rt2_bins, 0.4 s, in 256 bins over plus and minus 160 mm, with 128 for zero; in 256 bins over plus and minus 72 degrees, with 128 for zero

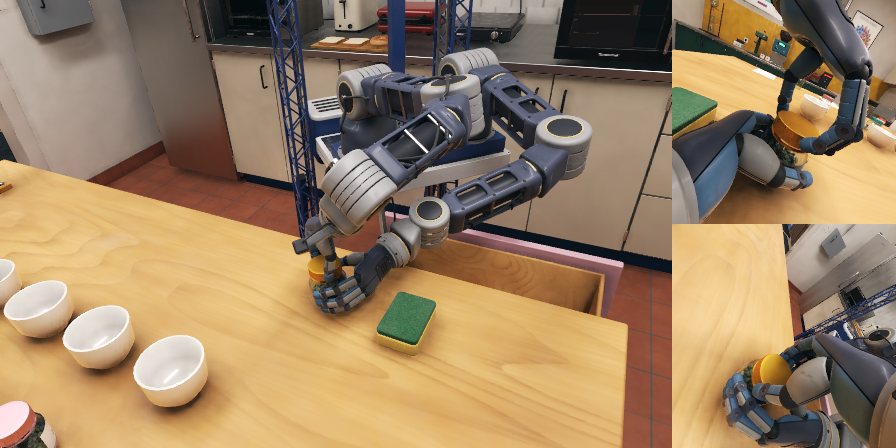R 664 -378 977, 0 0 -100, -98 -19 0, 44, tips 22 11 104, 16 68 105, 2 67 105, -10 60 101. L 660 -383 937, -33 -90 -28, -94 35 0, 61, tips 11 -4 104, 19 -77 106, 4 -78 106, -10 -80 102. Camera 1257 -499 1456, -81 20 -56, 29 96 -7

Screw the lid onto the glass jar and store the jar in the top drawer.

0 128 128 128 128 128 128 164 125 127 130 128 128 128 128 130 128 128 127 128 128 128 128 128 128 128 0 128 134 127 128 121 126 128 123 128 128 124 128
